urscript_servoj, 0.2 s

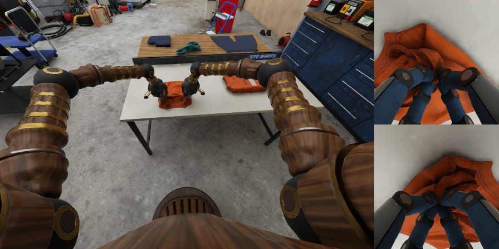R joints 22 89 -112 70 92 -50 -42, 888 -76 61, 27 18 -95, -4 98 18, 0, tips 0 -11 179, 14 2 179, 2 8 182, -8 0 180. L joints 26 90 -114 71 94 -51 -41, 880 124 63, 24 -16 -96, -3 98 -18, 3, tips 0 11 180, 13 -3 180, 3 -12 181, -10 2 181. Torso joints 348. Base. Head -5 55. Camera 112 -6 761, 57 -5 -82, -9 -100 0
servoj([0.3923, 1.5489, -1.9621, 1.2134, 1.5981, -0.8714, -0.7333]) # right
rq_move(255) # right
set_thumb([0.000, -0.011, 0.179]) # right
set_index([0.014, 0.002, 0.179]) # right
set_middle([0.002, 0.008, 0.182]) # right
set_ring([-0.008, 0.000, 0.180]) # right
servoj([0.4581, 1.5744, -1.9855, 1.2470, 1.6444, -0.8829, -0.7189]) # left
rq_move(251) # left
set_thumb([0.000, 0.011, 0.180]) # left
set_index([0.013, -0.003, 0.180]) # left
set_middle([0.003, -0.012, 0.181]) # left
set_ring([-0.010, 0.002, 0.181]) # left
set_torso([0.348])
set_base([0.000, 0.000, 0.0000])
set_head([-0.0866, 0.9582])

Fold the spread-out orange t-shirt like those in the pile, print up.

servoj([0.4147, 1.5675, -1.9801, 1.2767, 1.5441, -0.8351, -0.6599]) # right
set_thumb([0.000, 0.021, 0.156]) # right
set_index([-0.029, 0.000, 0.144]) # right
set_middle([0.000, -0.039, 0.141]) # right
set_ring([0.036, 0.000, 0.141]) # right
servoj([0.4799, 1.5945, -2.0038, 1.3121, 1.5873, -0.8408, -0.6432]) # left
rq_move(255) # left
set_thumb([0.000, -0.021, 0.156]) # left
set_index([-0.033, 0.000, 0.142]) # left
set_middle([0.000, 0.036, 0.140]) # left
set_ring([0.036, 0.000, 0.140]) # left
set_head([-0.0888, 0.9593])
